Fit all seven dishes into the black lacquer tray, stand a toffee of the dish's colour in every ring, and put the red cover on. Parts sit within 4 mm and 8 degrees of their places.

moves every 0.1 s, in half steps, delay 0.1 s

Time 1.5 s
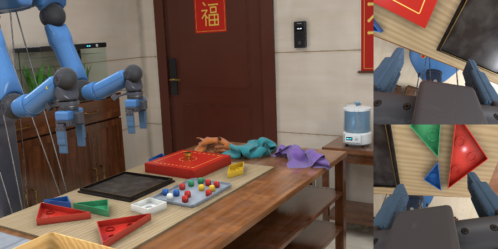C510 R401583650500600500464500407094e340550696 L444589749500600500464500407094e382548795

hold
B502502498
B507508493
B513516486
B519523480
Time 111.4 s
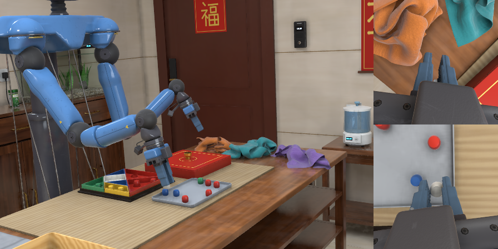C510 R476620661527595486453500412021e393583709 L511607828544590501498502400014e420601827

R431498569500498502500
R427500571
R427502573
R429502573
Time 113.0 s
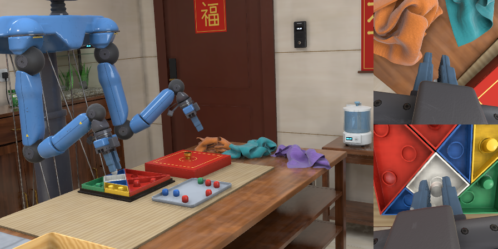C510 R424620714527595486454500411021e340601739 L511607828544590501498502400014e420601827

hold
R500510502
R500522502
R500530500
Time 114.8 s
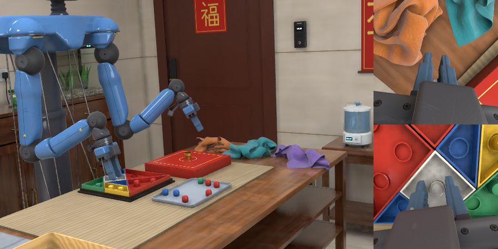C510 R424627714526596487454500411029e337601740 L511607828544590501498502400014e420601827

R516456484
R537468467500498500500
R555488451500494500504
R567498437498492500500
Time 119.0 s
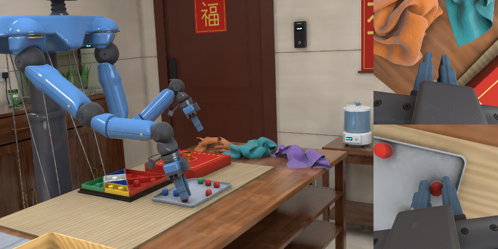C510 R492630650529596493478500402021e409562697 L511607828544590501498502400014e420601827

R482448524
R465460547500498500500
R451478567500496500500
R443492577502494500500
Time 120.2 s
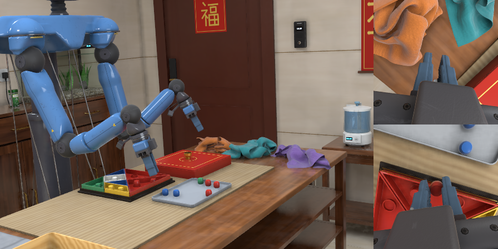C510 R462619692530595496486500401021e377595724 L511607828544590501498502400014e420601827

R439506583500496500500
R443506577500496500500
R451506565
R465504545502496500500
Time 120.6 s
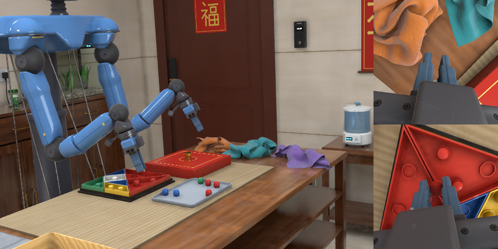C510 R449620709530595496490499401021e363600732 L511607828544590501498502400014e420601827

R480504528
R492502514
hold
R500500500
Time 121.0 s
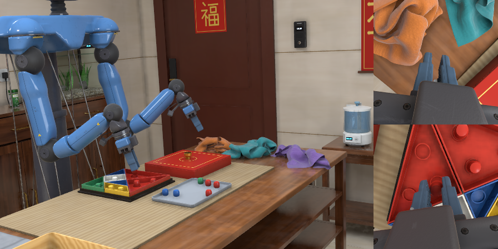C510 R443620716530595498491500400021e357601735 L511607828544590501498502400014e420601827

hold
hold
R500510500
R500522500
R500530500
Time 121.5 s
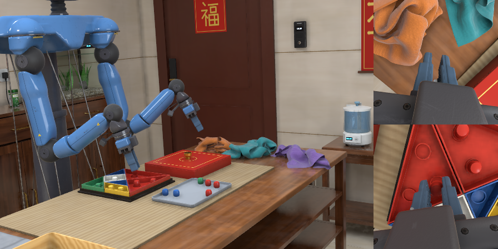C510 R443621716530595498491500400021e356601735 L511607828544590501498502400014e420601827

R500532500
R498526500
R498518500500500500510
R500508500500500500509
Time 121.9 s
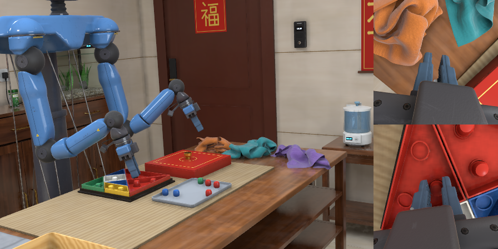C510 R443628716530595498491500400021e354601736 L511607828544590501498502400014e420601827

hold
hold
hold
hold
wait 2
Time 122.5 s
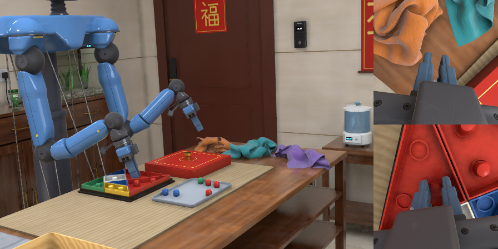C510 R443629716530595498491500400021e353601736 L511607828544590501498502400014e420601827

hold
hold
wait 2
R500488500
R500474500
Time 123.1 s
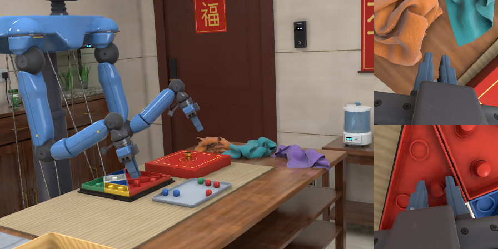C510 R443629716530595498491500400030e353601736 L511607828544590501498502400014e420601827

R508460498
R518454496500498500500
R538468491498488496500
R560486485498476492504
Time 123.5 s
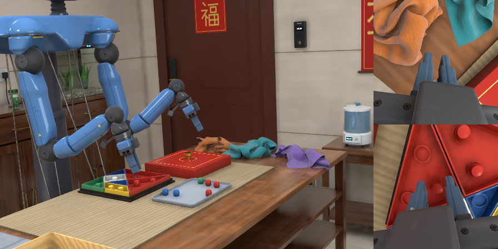C510 R445621716530595498492500400030e358601735 L511607828544590501498502400014e420601827

R582496481500470490500
R596496479502466490500
R600498478502464490500
R600498478502464488500
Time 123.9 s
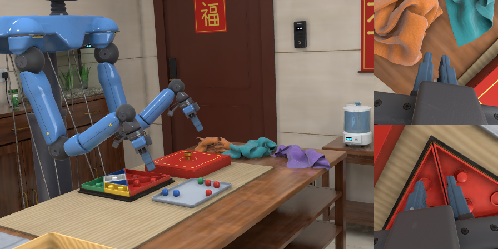C510 R462619712536593505513500401034e371598730 L511607828544590501498502400014e420601827

R598500480504460486500
R596500479504456486500
R596504479504462486500
R596508477504472490500
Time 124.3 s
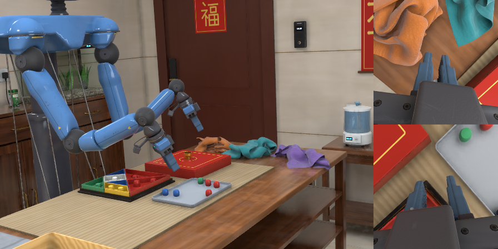C510 R484619707540590519543500410034e388589722 L511607828544590501498502400014e420601827

R588510479504476492500
R572508483504478492500
R550506489504484494500
R528504494502490496500
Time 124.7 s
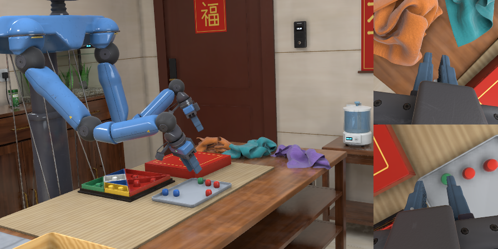C510 R503622703541586531560500420034e405576714 L511607828544590501498502400014e420601827

R512502498
hold
hold
hold
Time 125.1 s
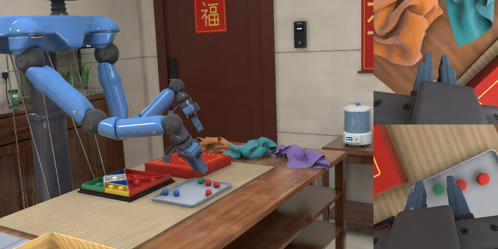C510 R507622702541585534564500423034e409571712 L511607828544590501498502400014e420601827

R500508500
R500516500
R500522500
R500526500
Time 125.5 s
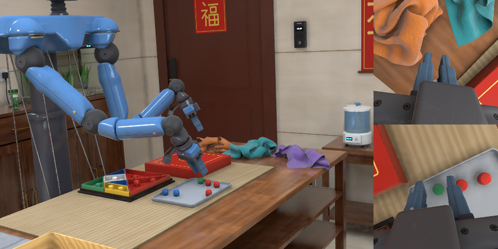C510 R507624702541585533564500423034e409571712 L511607828544590501498502400014e420601827

R498524500
R498518500
R500510500
hold
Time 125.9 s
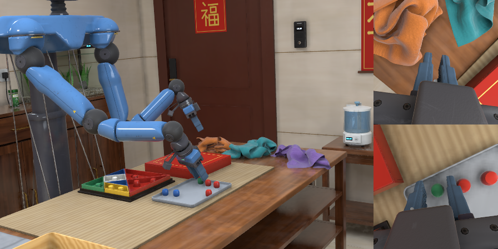C510 R507629702541585533564500423034e409571712 L511607828544590501498502400014e420601827

hold
R498500500500500500466
hold
hold
hold
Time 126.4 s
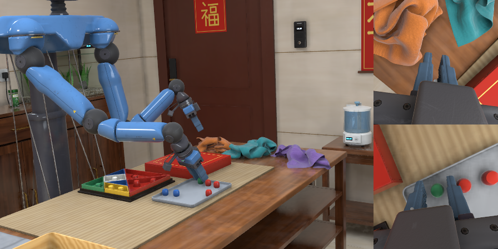C510 R507630702541585533564500423029e409570712 L511607828544590501498502400014e420601827

hold
hold
R500496502
R500486500
R498472500
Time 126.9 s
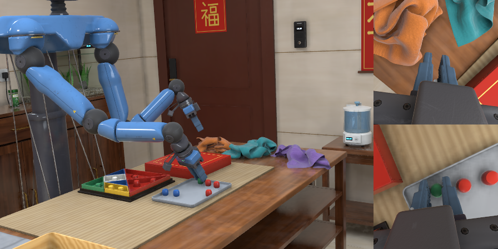C510 R507629702541585533563500423021e409571712 L511607828544590501498502400014e420601827

R488454500
R474446502500502500500
R448460503500508500500
R424482505500516500500
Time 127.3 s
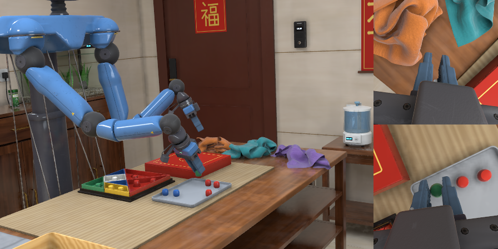C510 R504620702541585533563500422021e406574713 L511607828544590501498502400014e420601827

R404494507502520500500
R394498504502520502500
R390502504500520502500
R390502506500520500500
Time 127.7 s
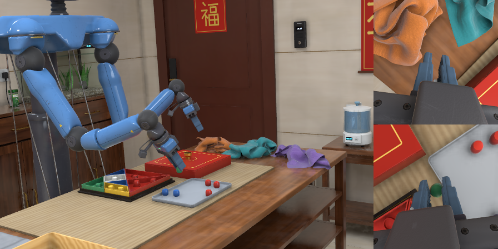C510 R485618703545585527551500414021e388589719 L511607828544590501498502400014e420601827

R390502506502522500500
R390502504502522502500
R390502504500520502500
R390502504500520500500
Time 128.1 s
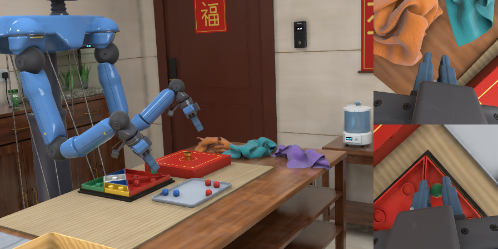C510 R461618704549585519537500407021e366599727 L511607828544590501498502400014e420601827

R392502504500524500500
R392504504500528502500
R390504504500524502500
R392506506500518500500
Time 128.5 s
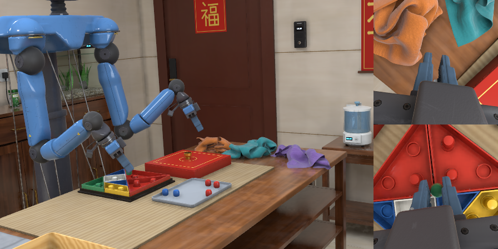C510 R437618705552585510519500402021e345602738 L511607828544590501498502400014e420601827

R400506504500516500500
R412506505500514500500
R436506503500510502500
R460506501500506502500
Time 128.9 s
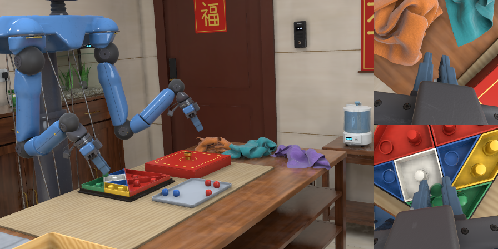C510 R415619707553585504507500400021e328598753 L511607828544590501498502400014e420601827

R482504500
R496502500500502500500
R500500500
hold
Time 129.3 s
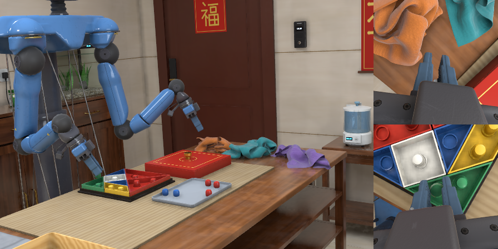C510 R410620707552585502504500400021e325597758 L511607828544590501498502400014e420601827

R500500500
R500510500
R500520498
R500530498
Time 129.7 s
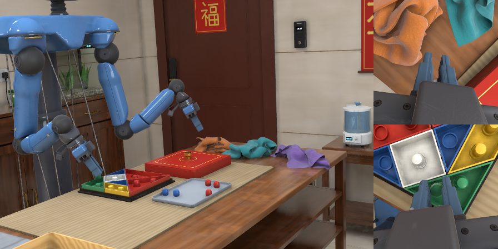C510 R410621707552585502504500400021e324597758 L511607828544590501498502400014e420601827

R498534500
R498526500
R500516500500500500510
R500508500500500500508
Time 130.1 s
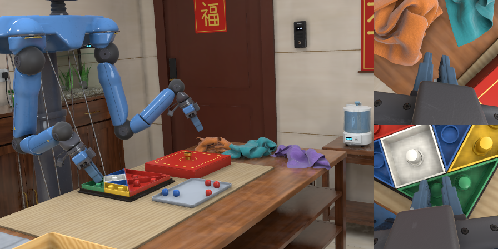C510 R410627707552585502504500400021e323596760 L511607828544590501498502400014e420601827

hold
hold
hold
hold
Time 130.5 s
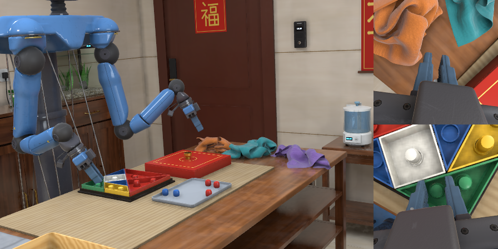C510 R410628707552585502504500400029e323596760 L511607828544590501498502400014e420601827

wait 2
R500486500
R502470500
R510460496
R524456490500502500505
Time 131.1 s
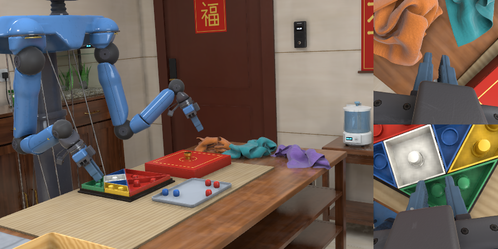C510 R410624706553585502504500400029e323596759 L511607828544590501498502400014e420601827

R550470479500506500500
R577488467502510500500
R593498459502510500500
R601498456500510500500
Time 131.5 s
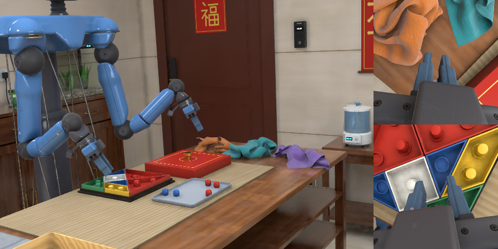C510 R423619701552585500499500400034e332600748 L510607828544590501498502400014e420601827

R603498456500512500500
R601498458500512500500
R601498458498512500500
R601500458498512498500
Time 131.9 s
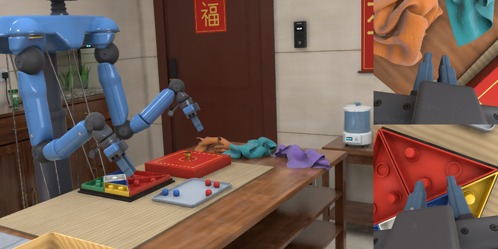C510 R445619691552585495490500400034e351601734 L511607828544590501498502400014e420601827

R601500456500512498500
R601500456500512500500
R601498456500512500500
R601500456500512498500
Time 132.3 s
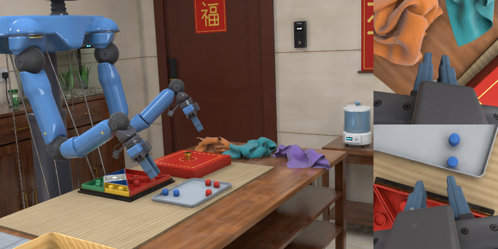C510 R468619682551585490481500402034e370597724 L511607828544590501498502400014e420601827

R601500456500514498500
R601502456498514500500
R601506456498512500500
R597510457500510500500
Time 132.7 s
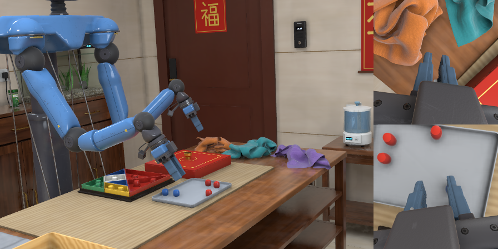C510 R491619672550585485472500404034e389588716 L511607828544590501498502400014e420601827

R587512461500508498500
R577512465498508498500
R556510473
R536508483500504500500
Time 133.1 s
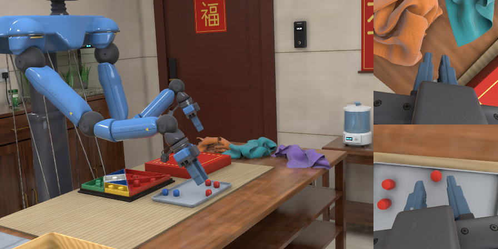C510 R509621664549585482466500406034e406572709 L511607828544590501498502400014e420601827

R516506490
hold
hold
hold
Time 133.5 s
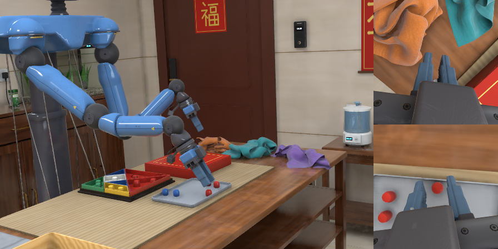C510 R513622662549585482465500406034e412565707 L511607828544590501498502400014e420601827

R500500500
R500502500
R502508500
R502518502
R500526502
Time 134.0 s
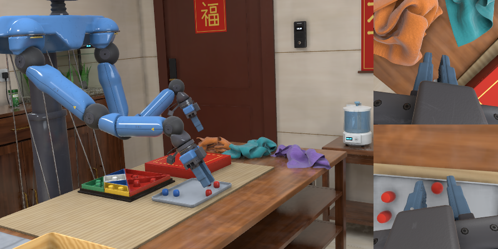C510 R513623662549585482465500406034e412564706 L511607828544590501498502400014e420601827

R500528502
R500522500
R498514500
R498506500
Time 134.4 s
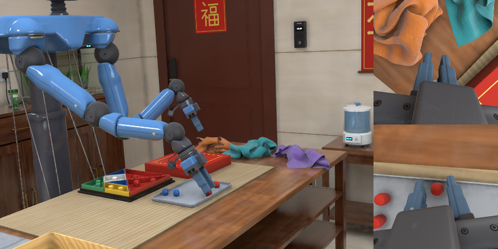C510 R513629662549585482465500406034e413563706 L511607828544590501498502400014e420601827

hold
hold
R500500500500500500465
hold
hold
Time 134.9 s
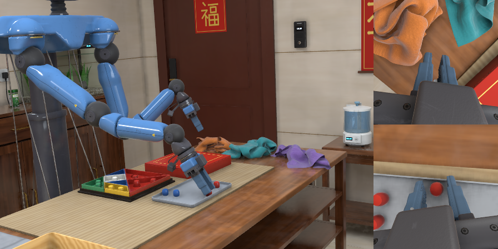C510 R513630662549585482465500406034e413563706 L511607828544590501498502400014e420601827

R500498500
hold
hold
R500494500
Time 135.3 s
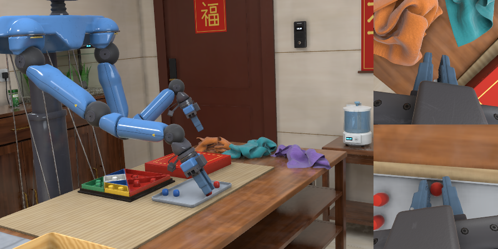C510 R513630662549585482465500406022e413563706 L511607828544590501498502400014e420601827

R500482500
R492468502
R478452508
R456450513
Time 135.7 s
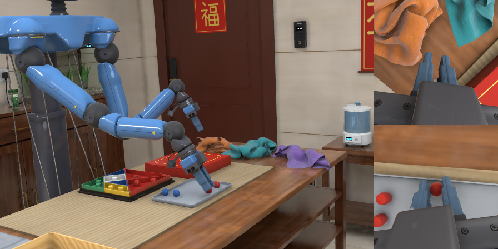C510 R512626662549585482465500406022e412565707 L511607828544590501498502400014e420601827

R428466521
R408486529500498500500
R397496532
R395500532
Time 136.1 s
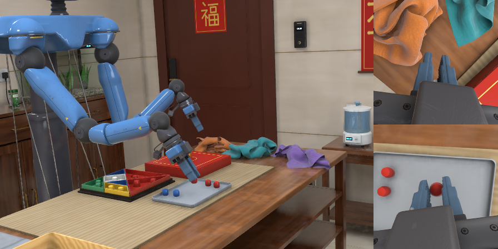C510 R498618667549585482465500406022e398581712 L511607828544590501498502400014e420601827

R395502534
R393504534
R393504532
R395504532500498500500
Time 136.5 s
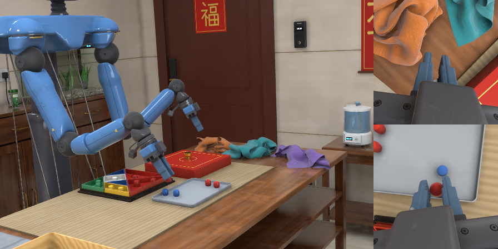C510 R475618674549585482465500406022e379594720 L511607828544590501498502400014e420601827

R402506530
R416508527
R442506519
R466504511
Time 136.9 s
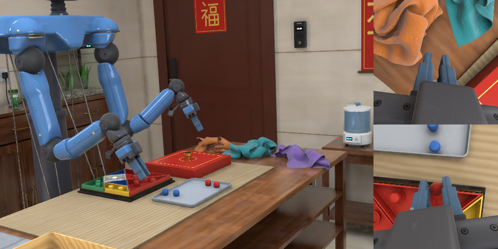C510 R454619681550585482466500406022e361600729 L511607828544590501498502400014e420601827

R486504504
hold
R500500500
hold
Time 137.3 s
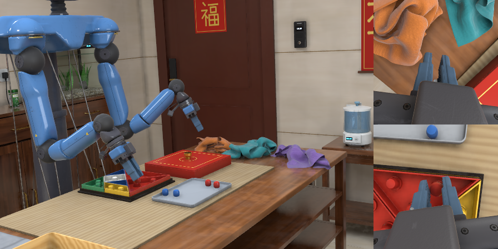C510 R449620682550585482466500406022e357601731 L511607828544590501498502400014e420601827

R500502500
R500512500
R500522500
R500530500
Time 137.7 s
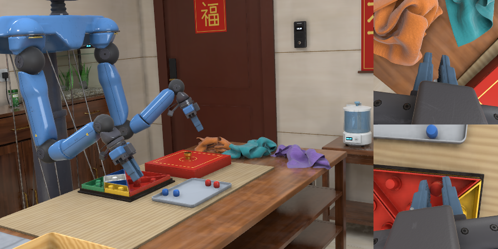C510 R449621682550585482466500406022e357601731 L511607828544590501498502400014e420601827

R500532500
R500526502
R500516502500500500510
R500506500500500500508
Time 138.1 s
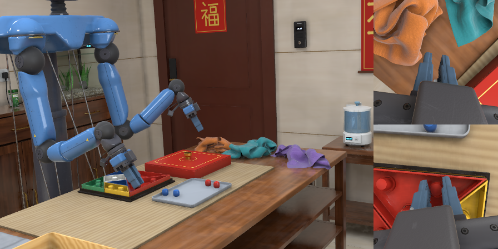C510 R450627682549585482466500406022e355601732 L511607828544590501498502400014e420601827

hold
hold
hold
hold
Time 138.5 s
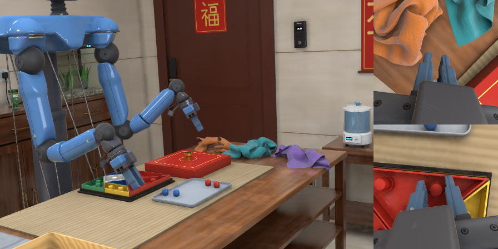C510 R450628682549585482466500406030e355601732 L511607828544590501498502400014e420601827

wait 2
R500486500
R500472500
R508460500
R522454500
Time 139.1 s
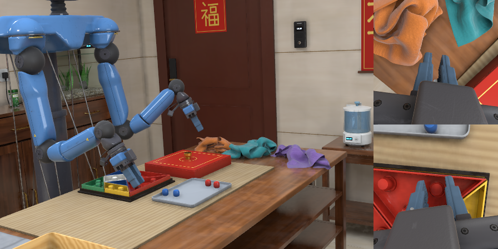C510 R450625682550585482466500406030e355601732 L511607828544590501498502400014e420601827

R548468503500498500500
R576486503500496500504
R594496505500494500500
R602498506500494500500
